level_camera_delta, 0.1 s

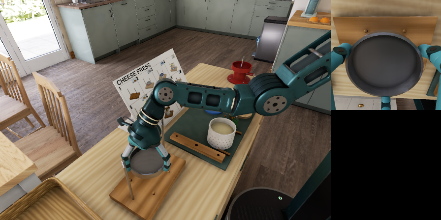R -70 499 389, 0 100 0, 88 0 48, 117, tips 0 -69 154, 56 33 153, -57 33 153. Base. Camera 626, -2 61 79, 100 3 0

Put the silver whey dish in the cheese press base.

R501537501500500501485t500511501i482490501m518490501 B500500500
